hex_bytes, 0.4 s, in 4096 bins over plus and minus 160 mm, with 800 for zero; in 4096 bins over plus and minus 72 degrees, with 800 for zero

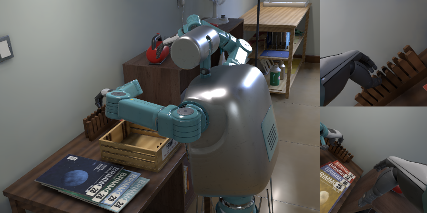R 6 545 1775, -15 99 8, -89 -17 42, 96, tips 15 -12 123, 21 106 124, 4 106 125. L -315 719 1619, -42 88 21, 79 47 -40, 28, tips 15 -25 124, 21 -68 125, 4 -68 125. Base. Camera 842, -3 41 91, 100 6 0

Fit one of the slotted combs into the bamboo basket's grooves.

8008008008008008000008008008008008008008008008007FD80B823800800800B47800800800800800800800800800800800800
